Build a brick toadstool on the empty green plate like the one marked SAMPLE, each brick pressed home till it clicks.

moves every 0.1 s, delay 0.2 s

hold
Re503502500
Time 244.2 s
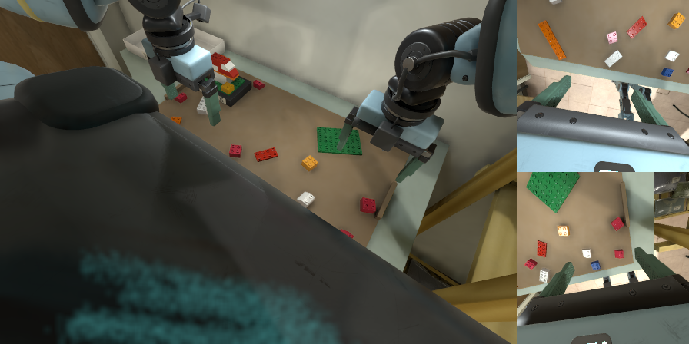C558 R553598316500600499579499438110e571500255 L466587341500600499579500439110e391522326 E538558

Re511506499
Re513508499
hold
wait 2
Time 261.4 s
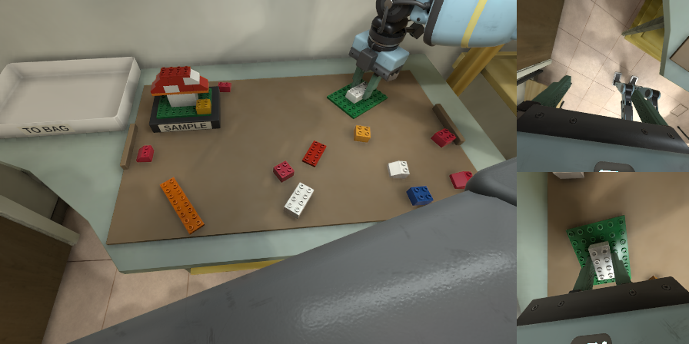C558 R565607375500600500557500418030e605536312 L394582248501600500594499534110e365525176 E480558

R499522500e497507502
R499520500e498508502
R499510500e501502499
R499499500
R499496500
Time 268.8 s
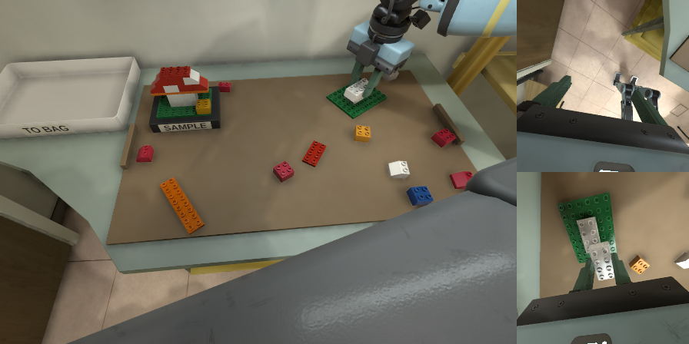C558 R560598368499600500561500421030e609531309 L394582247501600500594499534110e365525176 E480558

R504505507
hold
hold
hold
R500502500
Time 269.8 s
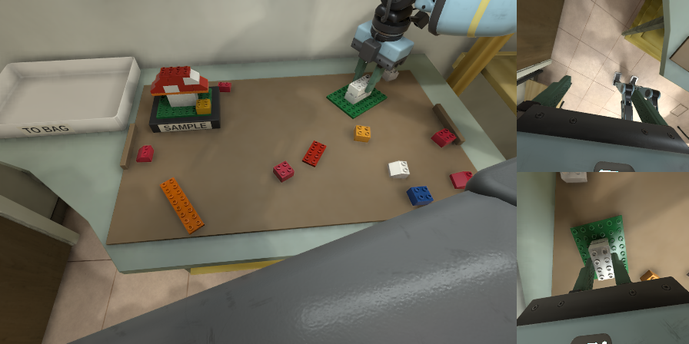C558 R565603375500600500558500418030e605533312 L394582247501600499594499534110e365525176 E480558

R499500501
R498500499
R499500498
R501500498
R503500500
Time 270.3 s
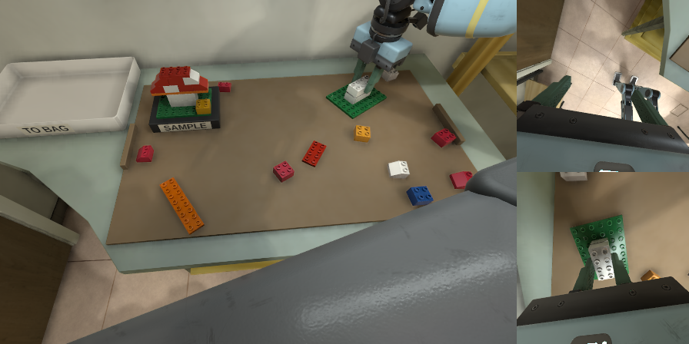C558 R564603375500600500558500418030e605533312 L394582247501600499594499534110e365525176 E480558

R503501502
R501501501
R498503500
R498510500
R498518500
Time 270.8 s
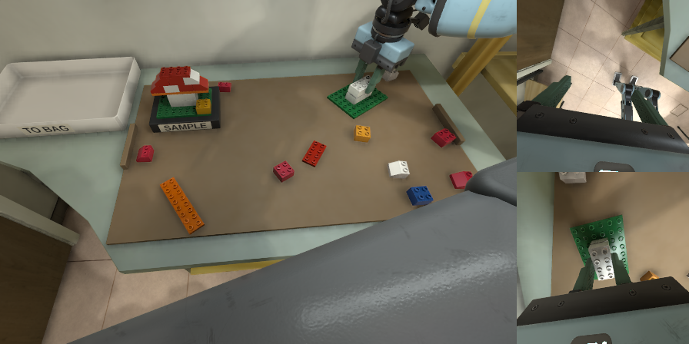C558 R565603375500600500557500418030e606533312 L394582248501600500594499534110e365525176 E480558

R498521500
R498520500
R499510500
R499499500e502494498
R498496500e501494498
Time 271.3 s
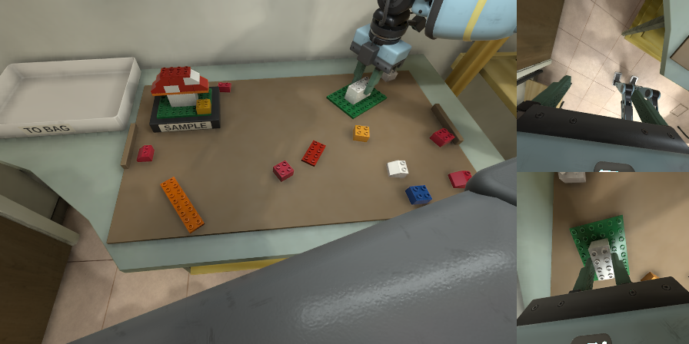C558 R565604376501600500557500418030e605534313 L394582248501600500594499534110e365525177 E480558

R498496500
hold
hold
hold
hold
R500499500
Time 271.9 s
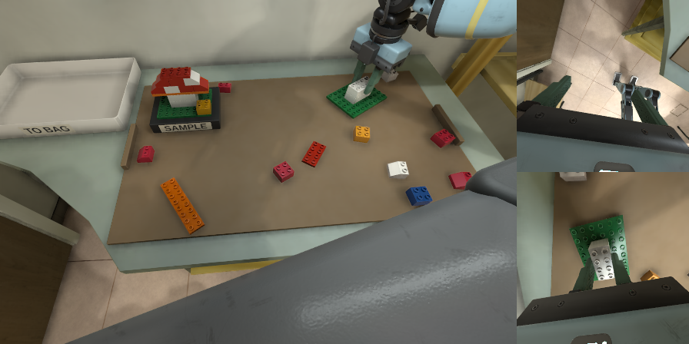C558 R565603375500600500558500418030e605533312 L393583248501600499594499534110e364525176 E480558

hold
R500499500
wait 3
R500502500
R500505500500500500512
hold
hold
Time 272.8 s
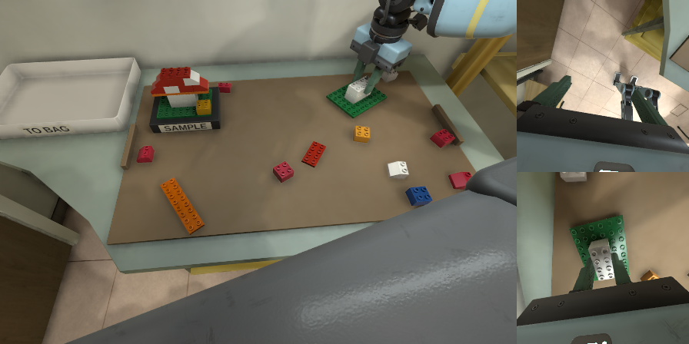C558 R565604375500600500558500418030e605533312 L393583248501600499594499534110e365525176 E480558

hold
R500499500
R500492500
R501484499500499500500
R502478491500495500500
R504477481500490500508
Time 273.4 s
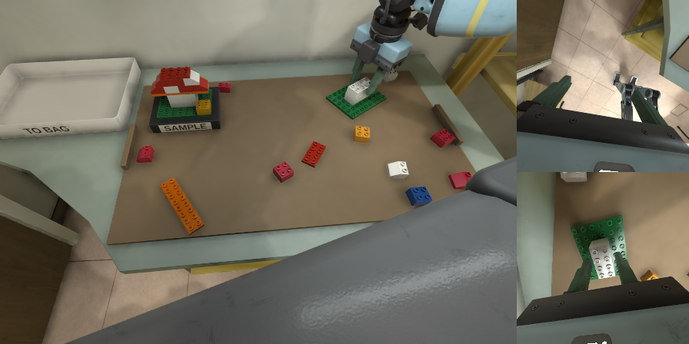C558 R565602375500600500558500418042e605533312 L394583248501600499594499534110e365525176 E480558

R508484467500484500500
R511493456500480500500
R512500450500478500500
R511503450500477500500
R511505450500477500500
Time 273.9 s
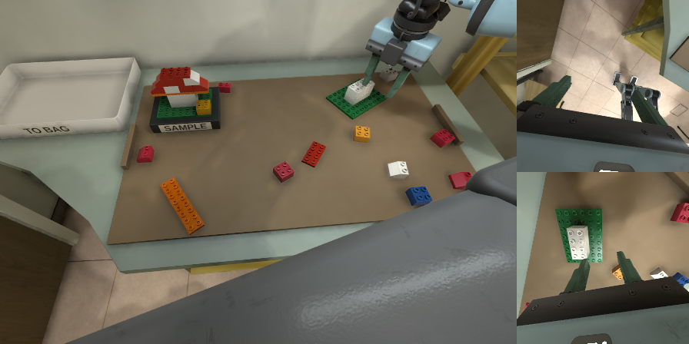C558 R568594360500600501577500436050e617531303 L393583248501600499594499534110e364525176 E480558

R511505451499478500500
R510506456499481499500
R508508464499484499500
R505509475499488500500
R503508485499492500500
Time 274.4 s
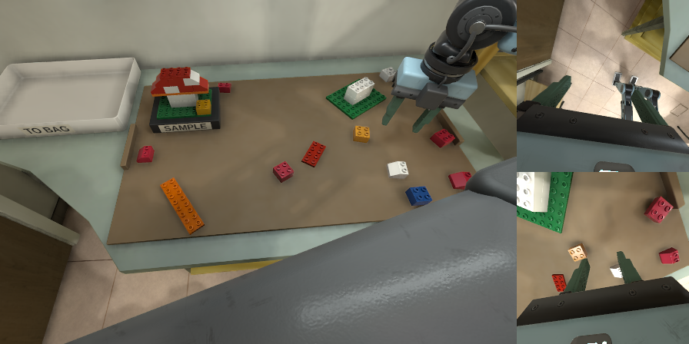C558 R574596334500600501595500470050e632536287 L393583248501600500594499534110e364525176 E480558

R502505493500496500500
hold
hold
R500500500
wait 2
R500501500
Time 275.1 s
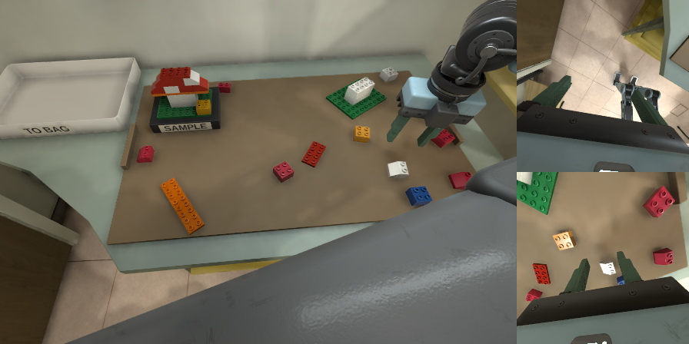C558 R575599329500600500598500480050e635538281 L394583248501600499594499534110e365525176 E480558

hold
hold
R499500500
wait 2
B504502500
B515508500
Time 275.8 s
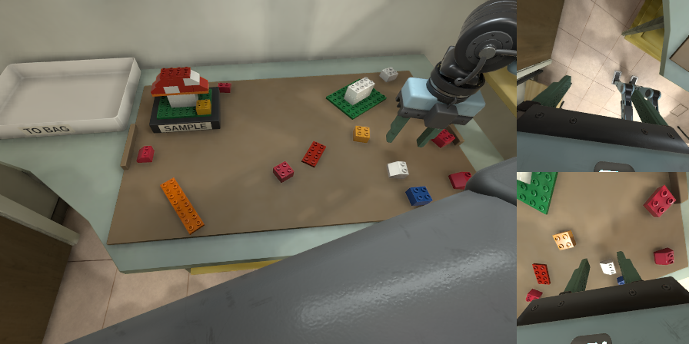C558 R575599329500600500598500480050e635538282 L394583248501600499594499534110e365525176 E480558

B528517501
B538523502
B540523502
B533519501
B519511500
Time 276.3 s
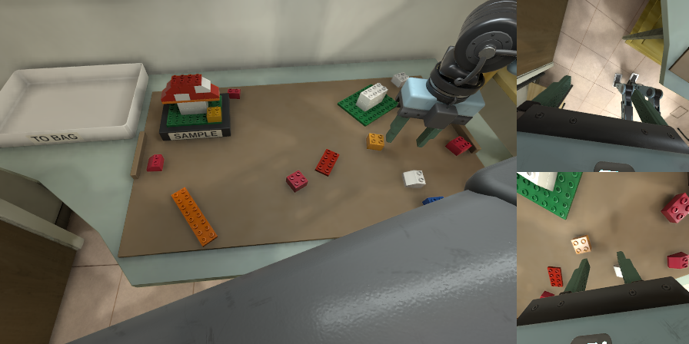C558 R575599329500600501598500480050e635538282 L393583248501600500594500534110e364525176 E480558

hold
hold
hold
hold
hold
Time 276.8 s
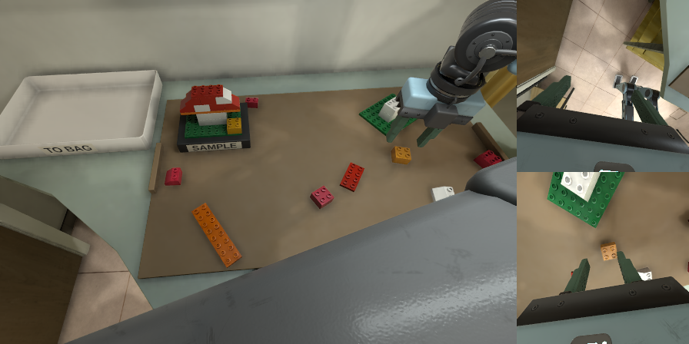C558 R575599329500600500598500480050e635538282 L393583248501600499594499534110e364525177 E480558

R500500500
hold
hold
hold
R503504499
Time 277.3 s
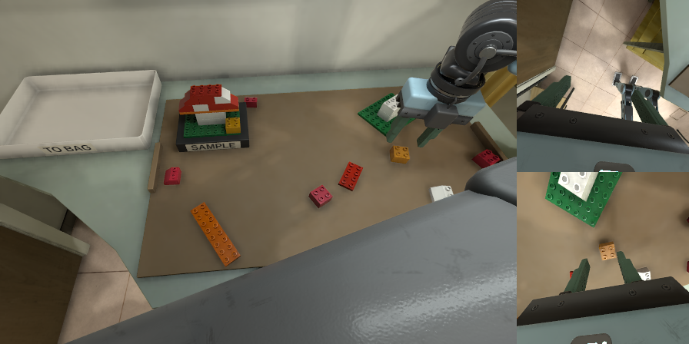C558 R575599329500600500598500480050e635538281 L393583248501600499594499534110e364525176 E480558

R507510498
R507518498
R504523500
R501521500
R500514500
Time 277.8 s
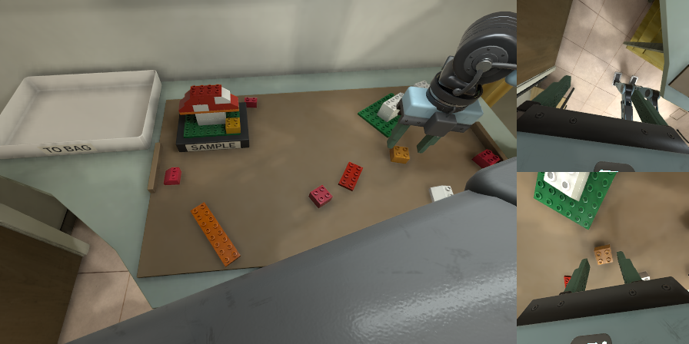C558 R577605328500600500598500480050e636539280 L393583248501600500594499534110e364525176 E480558

R500507500
R500503500500500500460
R500501500500500500460
R500500500500500500460
R500500500500500500465
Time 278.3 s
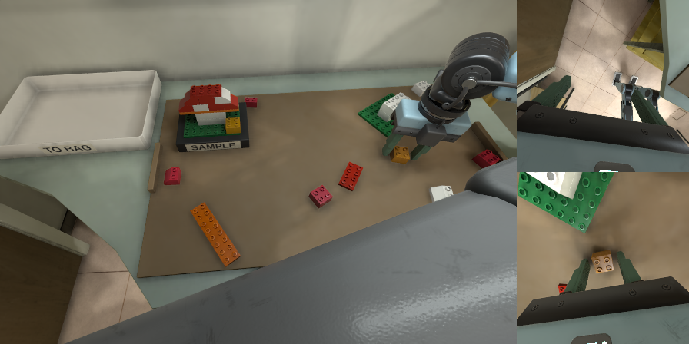C558 R577610328500600500598500480042e636540281 L394583248501600500594499534110e364525176 E480558

hold
hold
R500498500500501500500
R500492501500503500500
R502484503500506500500
R507477510500510500500
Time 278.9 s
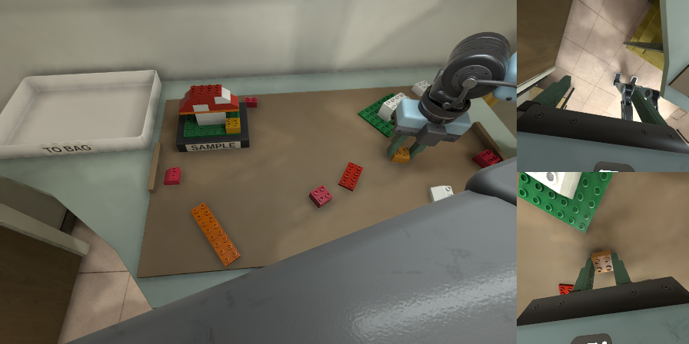C558 R577610328500600500598500479030e636540280 L393583248501600499594499534110e365525176 E480558

R512474518500515500500
R518476528500518500500
R523479536500520500500
R525484540500521500500
R526489540500522500500
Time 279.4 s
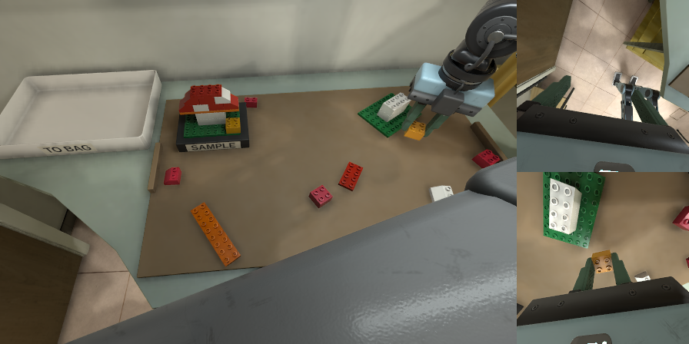C558 R583598337500600500590500455030e636538281 L393583248501600499594499534110e365525176 E480558

R526497540500521500500
R525506538500521500500e488495518
R518518528500518500500e491498514
R510527516501514499500e493502510
R504526506501508499500
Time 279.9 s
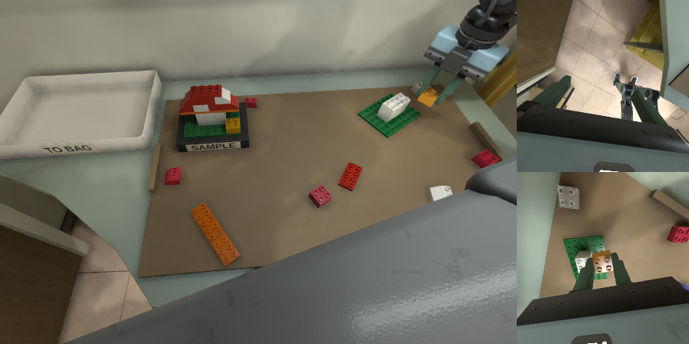C558 R597596358499600499565500424030e631537289 L393583248501600500594499534110e364525177 E480558

R501517502
R500510500
R500503500500500500500
hold
hold
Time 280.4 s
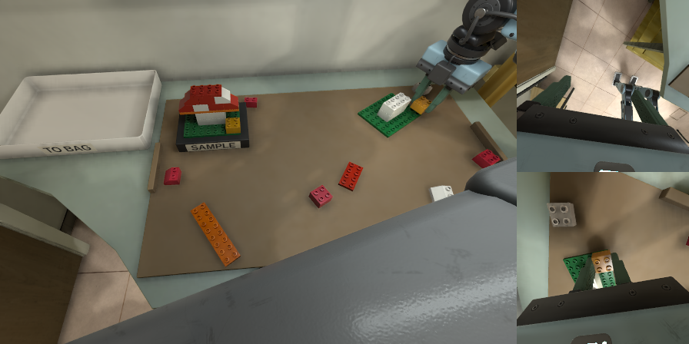C558 R599605361500600500558500418030e629537291 L393583248501600500594499534110e364525176 E480558

R496503499
R492507499
R494508500
R498506501
R501503501
R501501501500501500500
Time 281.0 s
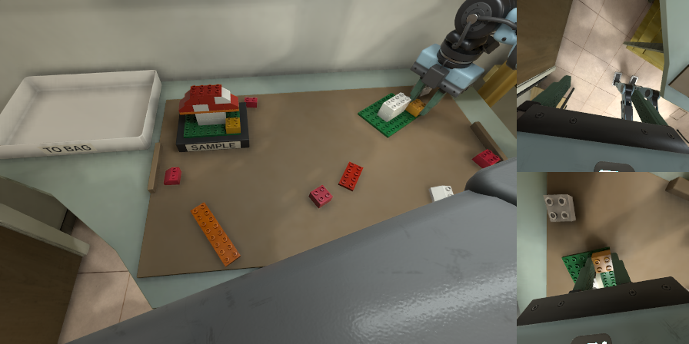C558 R597607361500600500558500418030e628538292 L394583248501600499594499534110e365525176 E480558

R500501501
R498500499
R499500498
R501501498
R502501500
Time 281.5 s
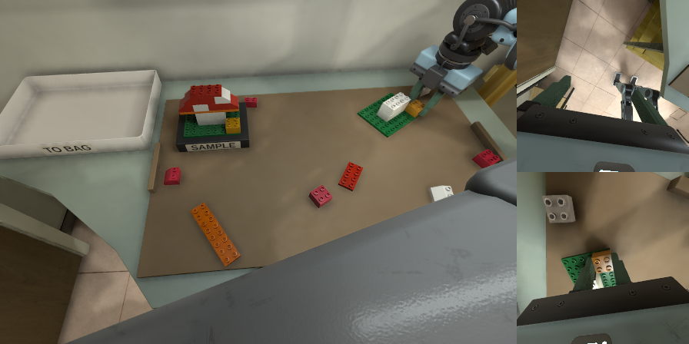C558 R596608361500600500557500418030e628538292 L393583248501600499594499534110e364525176 E480558

R503501501
R502501501
R499502501
R499507500
R499512500
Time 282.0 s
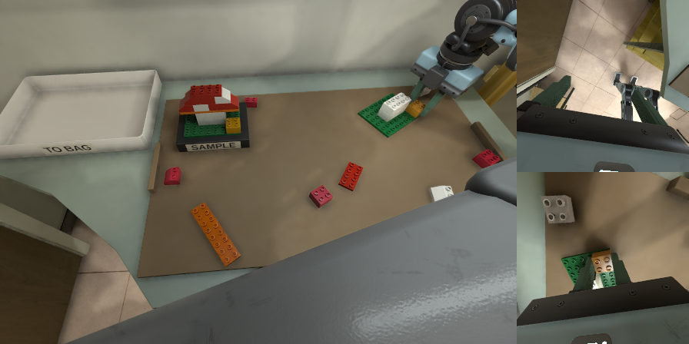C558 R597608361500600500557500418030e628538292 L394583248501600499594499534110e365525176 E480558

R499513500
R499512500
R499505500
R499498500
R499496500
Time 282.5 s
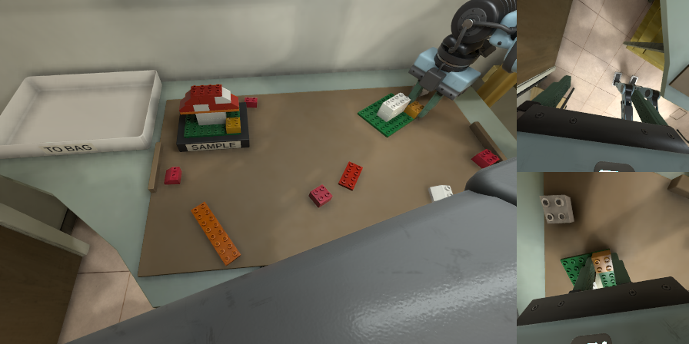C558 R597609361501600500557500418030e628538293 L394583248501600500594499534110e365525177 E480558

hold
hold
hold
hold
R500502500
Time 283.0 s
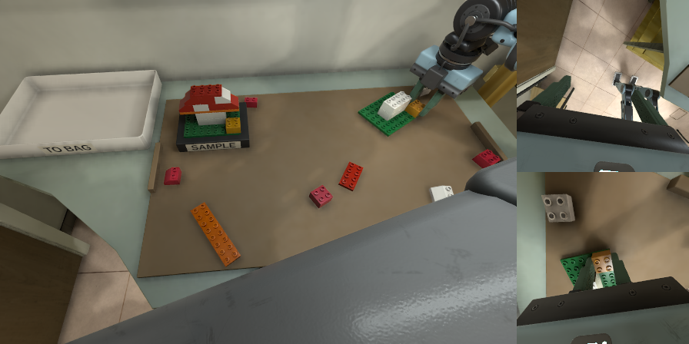C558 R597608361500600500557500418030e628538292 L393583248501600499594499534110e365525176 E480558

R500504500500500500512
hold
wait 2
R500499500
R500491500500501500500
R499482499500503500500
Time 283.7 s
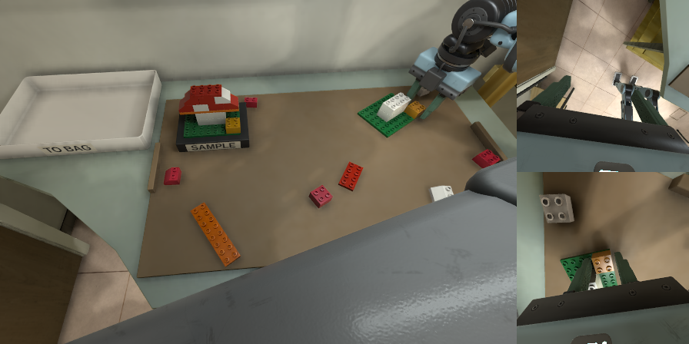C558 R597609361500600500557500418042e628538292 L393583248501600499594499534110e365525176 E480558

R497471497500507500500
R492463495500511501508
R481463488500514501500
R469470480499515500500e501491498
R460486474499515500500e499493501 Le501496500
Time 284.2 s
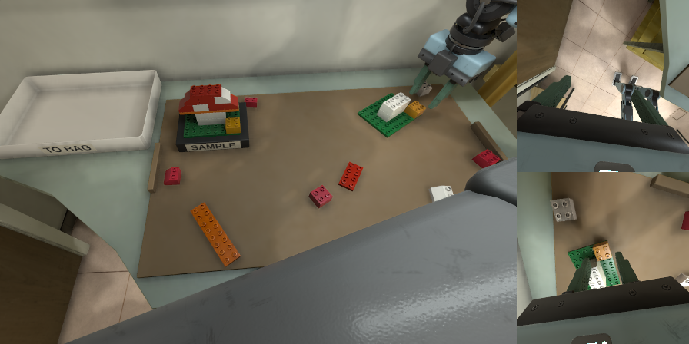C558 R595597360500600500548500412051e629536291 L393583248501600499594499534110e365525176 E480558

R455499472500516500500e497496504
R454506469499516500500e495499506 Le499506499
R453505470499516501500
R454507470499516501500
R454506470500516500500
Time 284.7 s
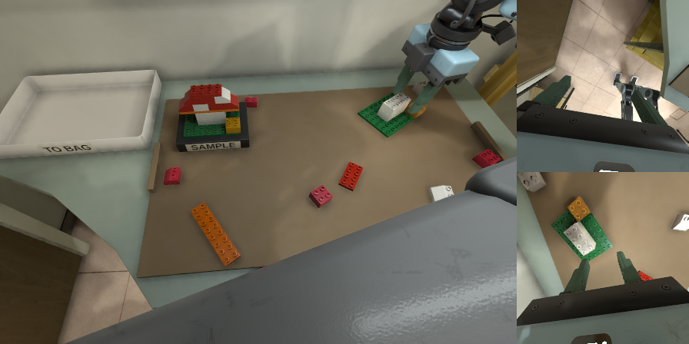C558 R574590346500600500522500402050e628534292 L393583248501600500594499534110e365525176 E480558

R454506470500516500500
R454506470499516501500e479495522
R453506470499516501500e475493523
R453505470500517501500e470494524
R454506470500517500500e466496526
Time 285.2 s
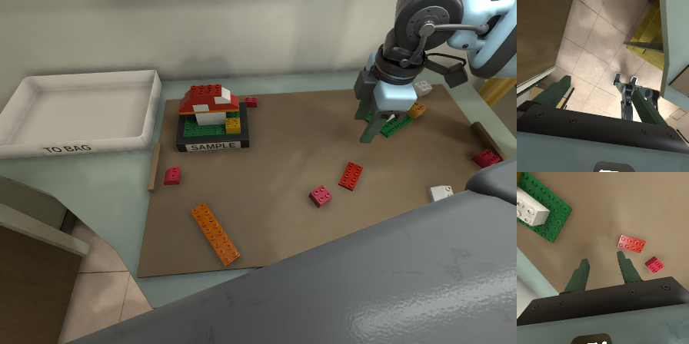C558 R549594330500600500492500400050e620533301 L393583248501600499594499534110e364525177 E480558

R454506470499516500500e461495526
R454506469499516501500e457495524
R454505470499516501500
R454505469500516500500
R454506470500516500500
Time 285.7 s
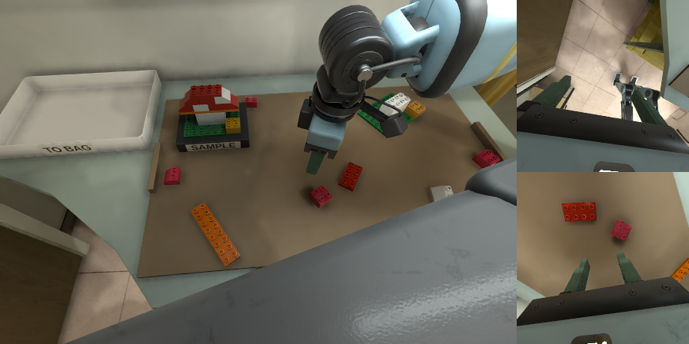C558 R524597314500600500463500407050e600529314 L393583248501600499594499534110e365525176 E480558

R453506470500516501500e444499513
R454505470499516501500
R454505470499517501500
R456507470499516500500
R460506474500514500500
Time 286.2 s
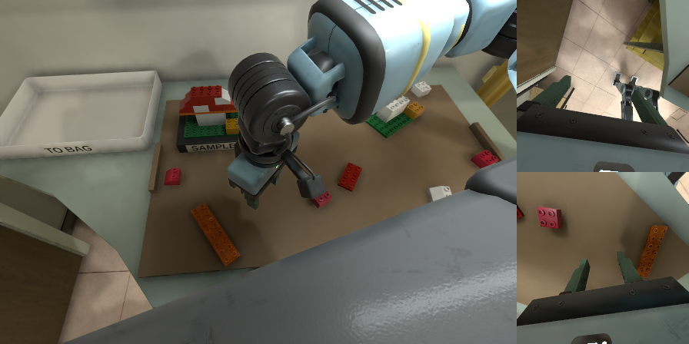C558 R499600298500600500438500422050e570530323 L393584248501600499594500534110e364525177 E480558

R467507478500512500500e459503496
R478509485500509501500
R487509492500506501500
R494506497
hold
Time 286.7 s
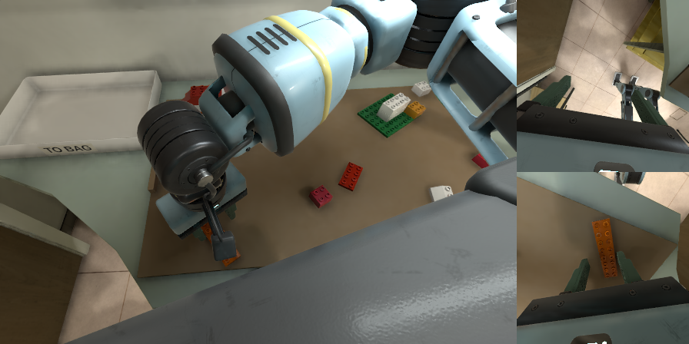C558 R480604286500600500421500439050e546532322 L394583248501600499594499534110e365525177 E480558

hold
R500500500
R500501500
R502507500
R503513501
R503514501
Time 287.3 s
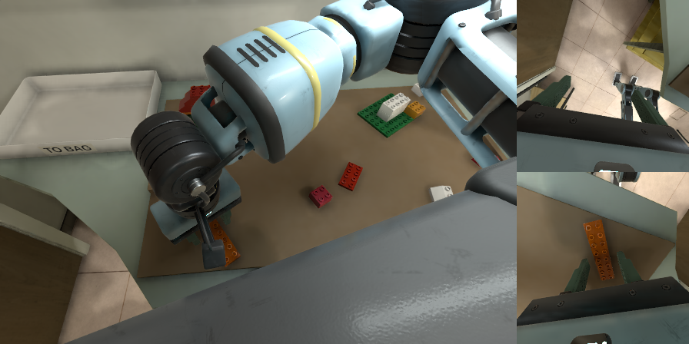C558 R479606285500600500419500441050e544534321 L393583248501600500594499534110e365525176 E480558

R501512501
R500507500
hold
hold
R500500500500500500460
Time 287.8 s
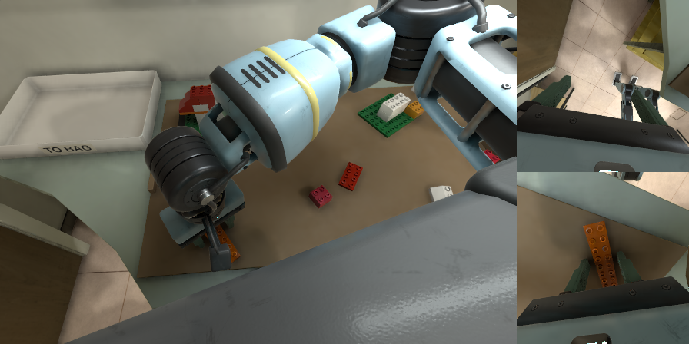C558 R480611285500600500419500441050e545537322 L393583248501600499594499534110e365525176 E480558

R500500500500500500460
R500500500500500500460
R500500500500500500466
R500499500
R501492501500498500500
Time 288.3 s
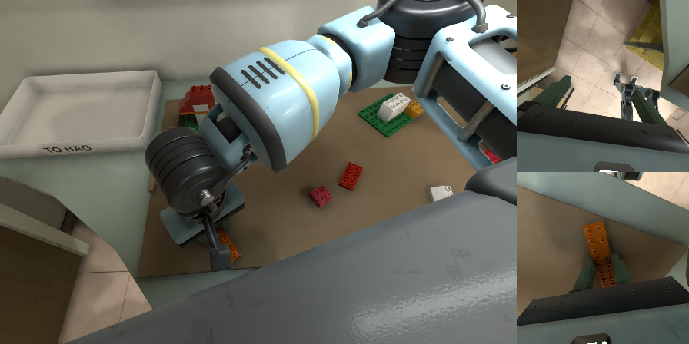C558 R480612285500600500419500441031e544537322 L393583248501600499594499534110e365525176 E480558

R504483503500495500500
R512475509500491500500
R522473516500487500500
R533478524500484500500e543483503
R540484530500482500500
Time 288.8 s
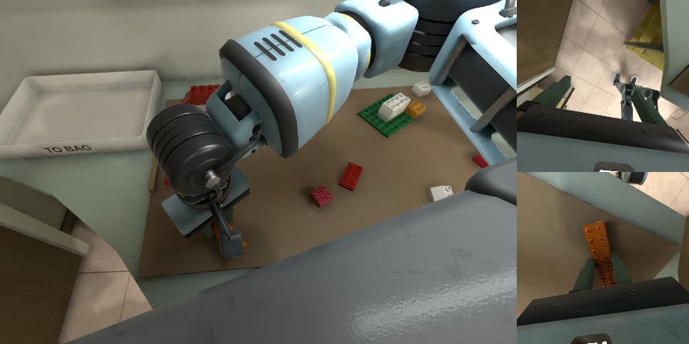C558 R483604288500600500426500433031e548533322 L394583248501600500594499534110e365525177 E480558

R543490533500482499500
R545494533501481499500
R545497534501481500500
R545498534501481500500e554499487
R545499534500481499500
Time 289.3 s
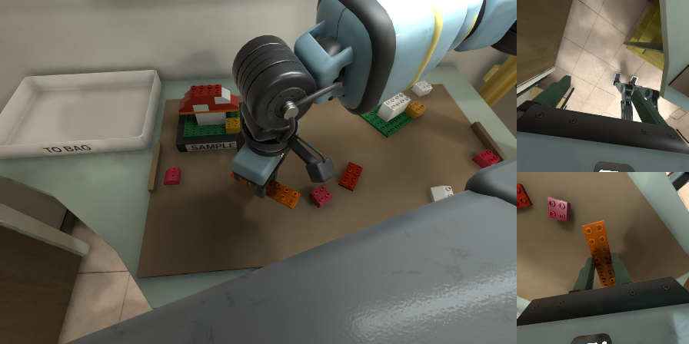C558 R505597304500600500452500412031e576529322 L394583248501600500594499534110e365525176 E480558

R545499534500481499500
R545499534501481500500
R545499534501481500500
R545499534501481499500e534502479
R545499534500481499500
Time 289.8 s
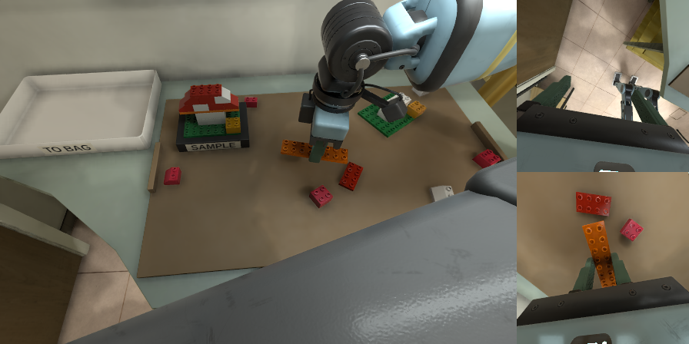C558 R529596322499600500484500401031e603530313 L394583248501600500594499534110e365525176 E480558

R545498533500481500500
R545499533500481500500
R545499534501481499500
R545499534501481499500
R545499534501481500500e512500490
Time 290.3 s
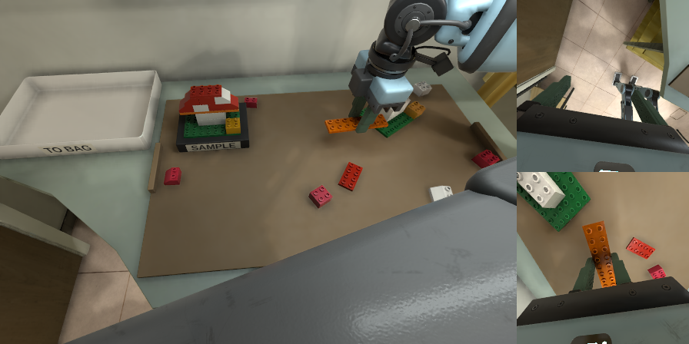C558 R554596340499600499519499402031e619533302 L393583248501600500594499534110e364525177 E480558

R544500533501481500500
R539501529501483499500
R533503524501486499500
R523506518500490499500
R515506511500493500500
